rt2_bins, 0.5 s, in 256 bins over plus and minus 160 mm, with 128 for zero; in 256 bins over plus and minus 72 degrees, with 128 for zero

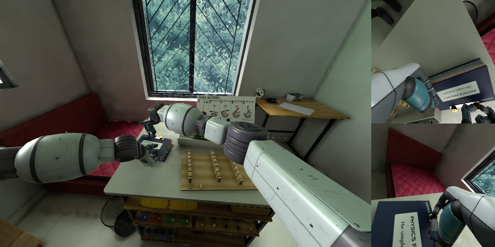R 913 233 55, 0 0 -100, 79 61 0, 3, tips 24 42 132, 27 75 134, 9 54 90. L 764 167 76, 94 -25 -25, 30 19 94, 0, tips 22 -43 153, 24 -72 154, 9 -54 93. Base. Head 0 32. Camera 241 -1 573, 85 0 -53, 0 -100 0

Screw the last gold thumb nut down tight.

0 126 127 128 127 128 49 255 128 126 130 128 129 130 128 128 122 128 128 128 128 128 128 237 128 128 128 128 127 128 128 128 128 128 128 128 128 128
